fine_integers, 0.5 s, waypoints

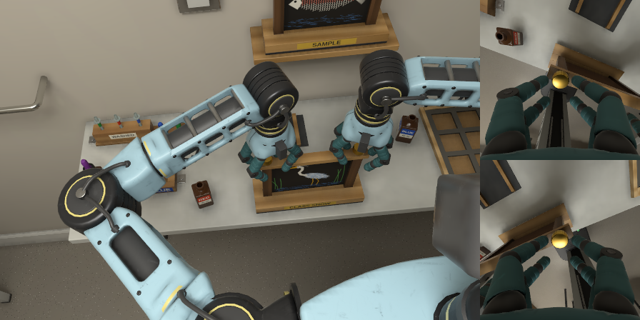R 414 -27 186, 0 0 -100, -42 -91 0, 33, tips 18 -24 131, 19 25 132, -19 24 131, -19 -24 131. L 417 147 186, -1 1 -100, 34 -94 -1, 32, tips 19 24 131, 19 -24 131, -19 -23 131, -19 24 131. Base. Camera 11 199 894, 51 1 -86, -10 -99 -7
41425,-2730,18563,30632,-6781,60,3272,1828,-2436,13120,1857,2456,13150,-1857,2401,13099,-1857,-2397,13099,41697,14650,18611,-30891,-5355,81,3212,1875,2420,13080,1857,-2412,13083,-1857,-2330,13053,-1857,2398,13081,0,0,0

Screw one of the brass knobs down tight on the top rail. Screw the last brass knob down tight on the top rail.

41925,-5022,18567,28423,13344,-65,3269,1828,-2483,13115,1857,2421,13143,-1857,2422,13100,-1857,-2420,13101,43544,13477,18579,-21236,-23147,40,3251,1876,2441,13076,1857,-2447,13038,-1857,-2279,13032,-1857,2414,13080,-8,-13,0
